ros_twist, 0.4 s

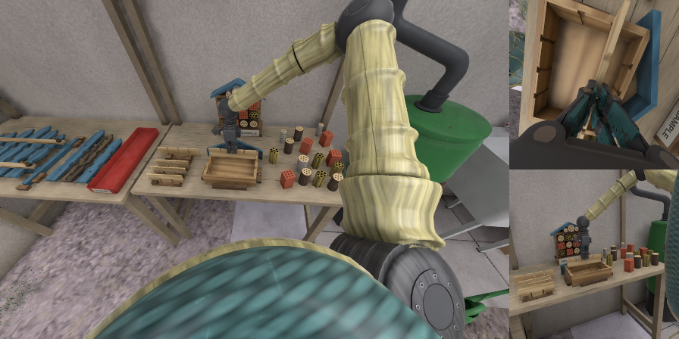R 756 -215 134, 1 3 -100, 87 -49 -1, 5. Head -26 49. Camera 120 -35 737, 58 -29 -76, -44 -90 0

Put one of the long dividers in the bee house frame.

twist: {linear: {x: -0.002, y: -0.003, z: -0.023}, angular: {x: 0.00, y: 0.00, z: 0.00}}
gripper: {position: 0.000}
head: {pan: 0.00, tilt: 0.00}
